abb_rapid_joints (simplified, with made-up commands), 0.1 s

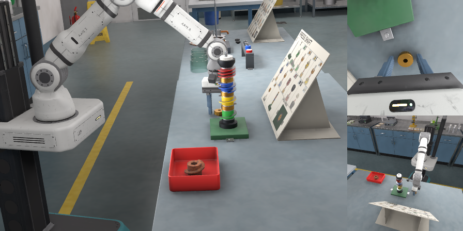R joints -14 42 90 0 48 -80, 640 145 796, 1 0 -100, -100 -8 -1, 56. Torso joints 396. Camera 1006 -1502 1383, -29 90 -33, 96 29 -7
MoveAbsJ [-14.1,42.0,89.8,0.0,47.9,-80.4], v10, fine, tool0;
g_MoveTo 55.6;
Set_torso [396.1];

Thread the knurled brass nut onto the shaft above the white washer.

MoveAbsJ [-14.1,41.8,90.2,-0.1,47.4,-80.4], v20, fine, tool0;
